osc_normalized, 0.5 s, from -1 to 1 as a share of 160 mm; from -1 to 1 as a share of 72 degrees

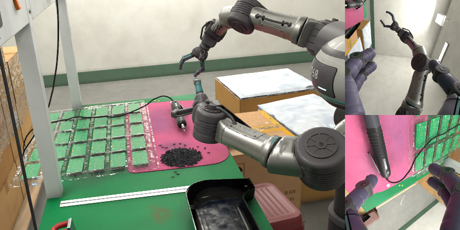R 328 -586 197, 55 -20 -81, 83 1 56, 50, tips 0 -31 96, 8 30 97, -8 30 97. L 384 -69 284, -3 -100 3, 5 2 100, 52, tips 0 32 96, 8 -31 97, -8 -31 97. Camera 534 869 609, -9 -93 -37, -99 12 -6

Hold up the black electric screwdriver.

[0.001, 0.000, -0.264, 0.000, 0.000, 0.000, -0.20, 0.000, 0.000, 0.000, 0.000, 0.000, 0.000, 0.000, 0.000, 0.000, -0.001, 0.001, -0.265, 0.000, 0.000, 0.000, -0.27, 0.000, 0.000, 0.000, 0.000, 0.000, 0.000, 0.000, 0.000, 0.000]
